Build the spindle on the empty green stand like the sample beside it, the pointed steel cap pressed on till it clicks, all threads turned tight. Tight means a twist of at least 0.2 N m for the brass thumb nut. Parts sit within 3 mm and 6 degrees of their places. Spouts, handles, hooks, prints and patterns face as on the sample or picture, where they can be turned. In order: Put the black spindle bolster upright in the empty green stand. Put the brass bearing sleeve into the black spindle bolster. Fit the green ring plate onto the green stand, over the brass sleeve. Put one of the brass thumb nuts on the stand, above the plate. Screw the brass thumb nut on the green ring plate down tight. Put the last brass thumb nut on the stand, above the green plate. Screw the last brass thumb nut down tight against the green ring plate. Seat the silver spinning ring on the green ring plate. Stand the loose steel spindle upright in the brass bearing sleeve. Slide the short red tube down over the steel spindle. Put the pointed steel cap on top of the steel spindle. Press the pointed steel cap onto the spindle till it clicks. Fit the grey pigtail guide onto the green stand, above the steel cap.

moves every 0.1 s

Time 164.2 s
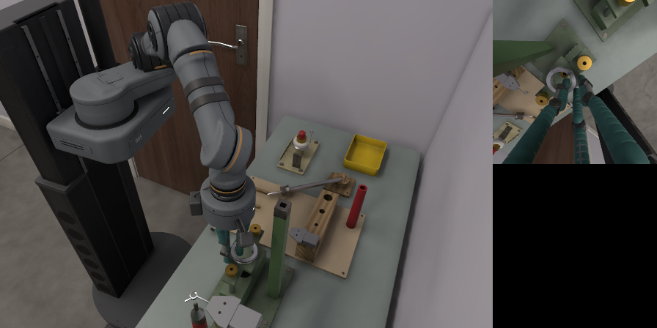C543 R490672363500600501456501410021e467570409

R501489501
R502480502500499500500
R504474505500498501500
R509470512500496501500
R515470519500494501503
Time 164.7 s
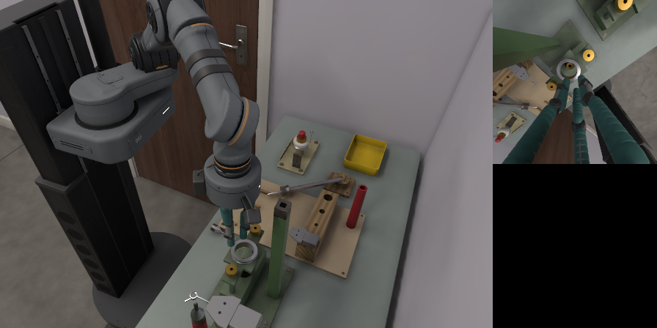C543 R493659366499600500460500408021e467563413

R521476528501492501500
R526484534501491501504
R530494538500491502500
R532501541500491502503
R532507542501492501500e515505521
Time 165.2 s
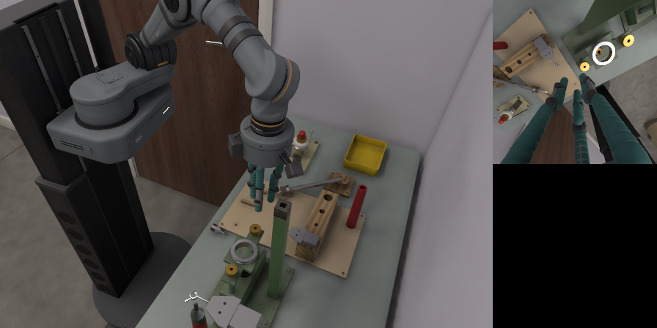C543 R508654387496600500476499403029e473558426

R531512541501492501500e514511521
R531515540501491501500e516510520
R531516540500491501505e518510519
R531519539500491501500
R530520539500491501504
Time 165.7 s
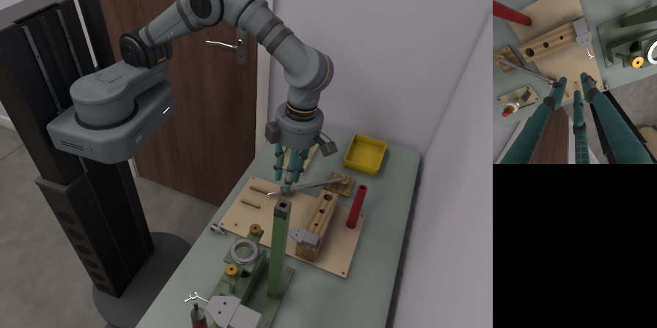C543 R525663409493600500493499400036e482564437

R529522538501491501500
R529523537501492500500
R528526536500492500500
R527528536500491500505
R525530532501491500500
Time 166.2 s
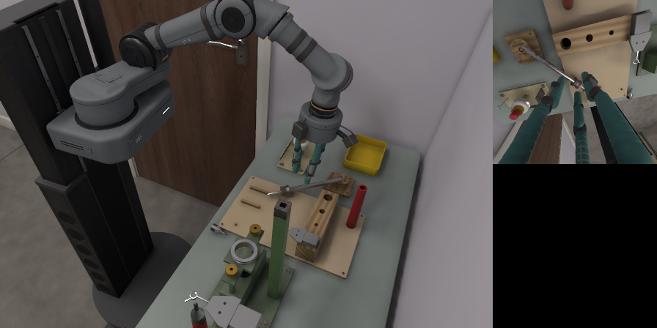C543 R540677430491600499509500400042e495575447

R521530528501492500500
R516528521500494500500
R511524516500495500500
R506514508e505514504
Re500507501
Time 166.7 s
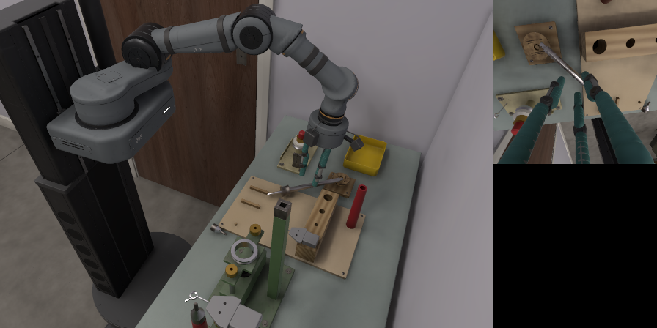C543 R546689439489599498518500402042e503587452

hold
hold
R500505500
R499511500
R498516500
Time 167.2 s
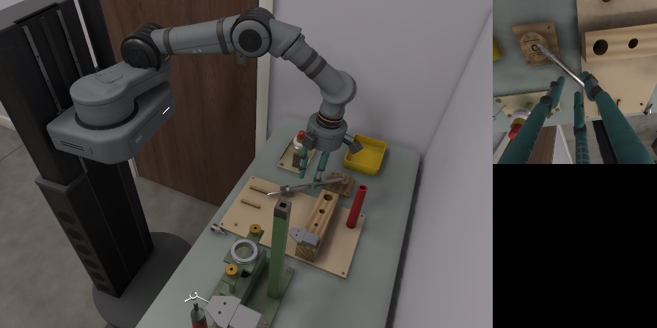C543 R545692438490599499518500402042e503588452

R498518499
R499516499
R499512499
R499507500
hold
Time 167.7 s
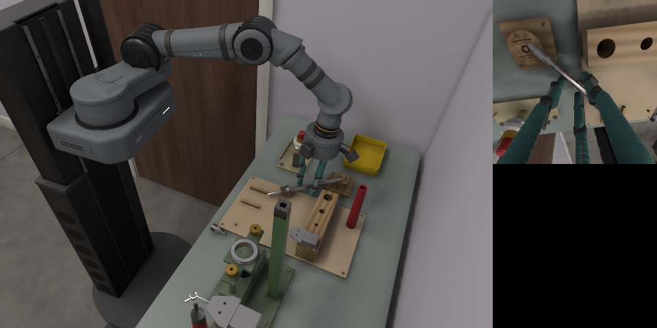C543 R545699438490599499518500402042e504593452

hold
hold
R501500500500500500476
hold
R500500500
hold
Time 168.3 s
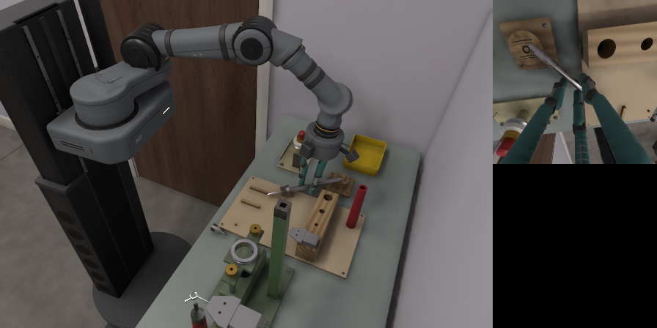C543 R545699438490599499518500402027e504593452

hold
hold
hold
R500500500500499500494
R500499500500499500490
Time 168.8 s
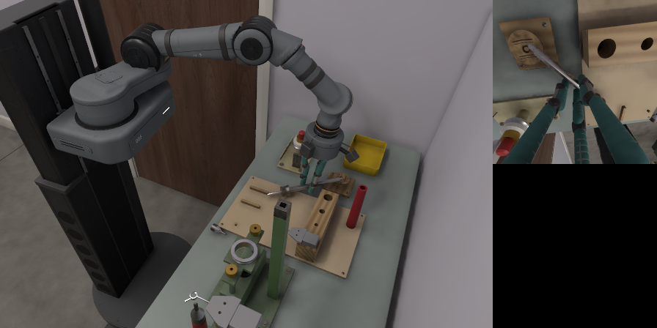C543 R545699438490599499519500402023e504593452

R500496500
R500490500
R499481499501500500500
R497473496503498500500
R492465489507496500500
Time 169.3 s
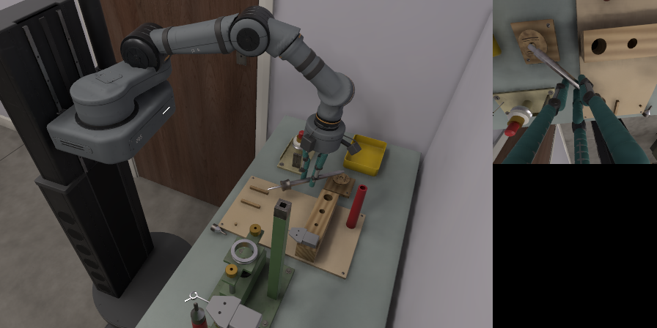C543 R544689437491600501521503402022e502587451

R486461482511494500500
R481462475514494498500
R478465471516494497500
R476468469517495495500
R476470469516496493500
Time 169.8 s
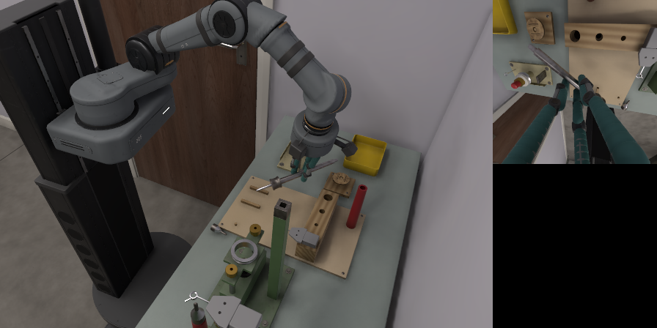C543 R533670422497596528532527409022e493572433

R477472469515497491500e477488462
R478473470514498489500
R479475470513499488500
R479478471512500487500
R481479472510501485500
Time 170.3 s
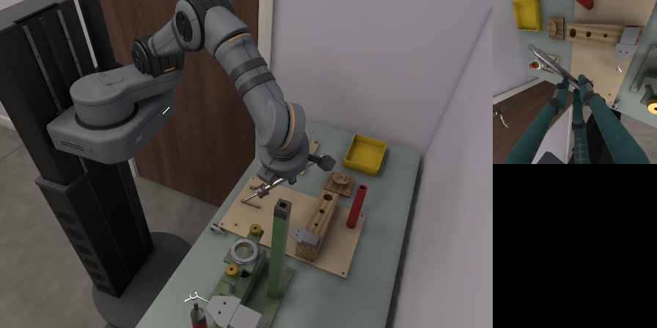C543 R522657406517585550542540418022e480566413

R482480473509502484500
R482481474507503484500
R483483474506504484500
R483484475505504483500
R484485475503504483500e474505481
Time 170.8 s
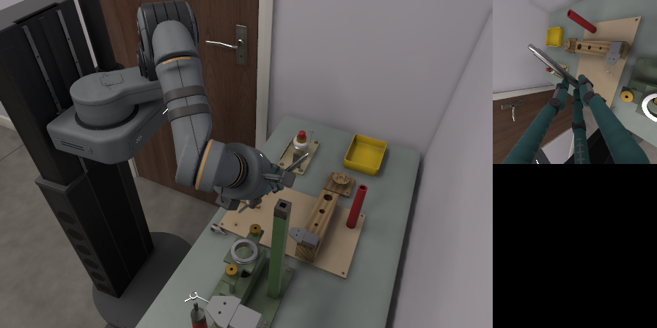C543 R513647391546568557549535420022e465565399

R484485476502505483500
R485486477501506483500
R485488476500506483500
R485488476500506483500
R485489476499507484500
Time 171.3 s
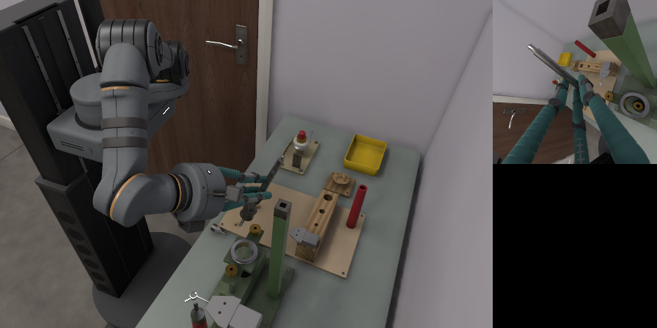C543 R505640378572547551548520414022e451569389

R486491477498508484500
R486493478497508484500
R486495478497509484500
R487501480498508486500e480521489
R489508484499507488500
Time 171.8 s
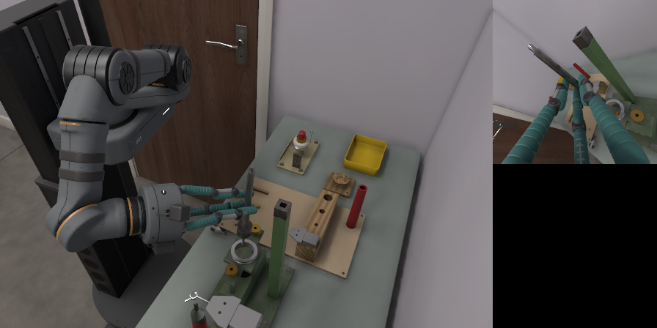C543 R498638366589525537537504407022e439576382

R494515490500505492500
R498519495500503496500
R500520499500501498500
R499518500
R499510500
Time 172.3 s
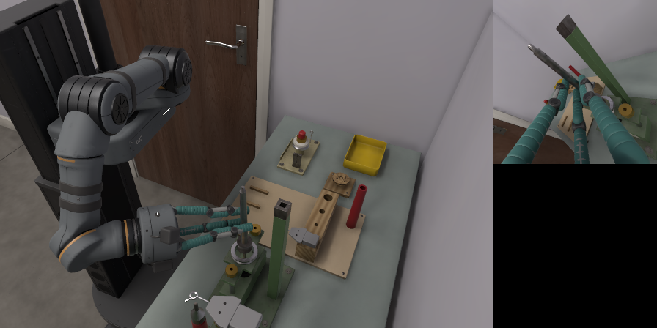C543 R497648364592519533533502406022e436587377

R500503500
hold
hold
R500501501
R500503501
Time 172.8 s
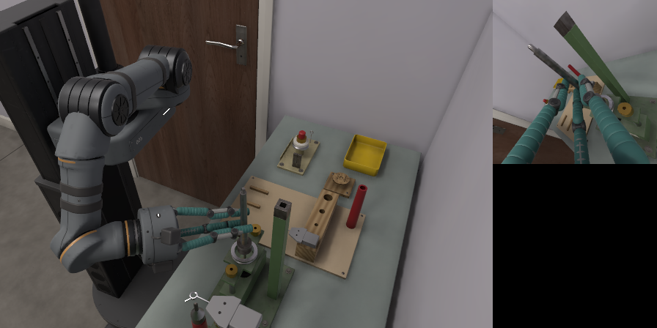C543 R497649365592519533533502406022e436588377

R500505500501500501500
R500506500
R500506500
R499505500
R499504500
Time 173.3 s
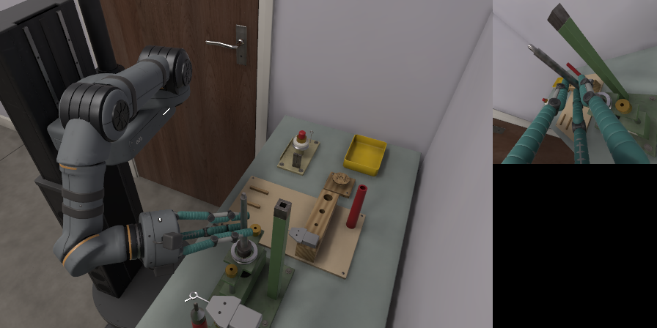C543 R497652365592520533533503406022e436590376

R500504500
hold
hold
hold
R499503501
R500507500
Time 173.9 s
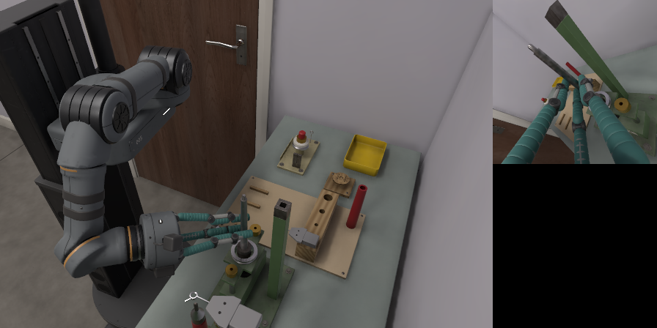C543 R497653365592520533533503406022e436591375

R500511500
R500513500
R500513500
R500512500
R499510500
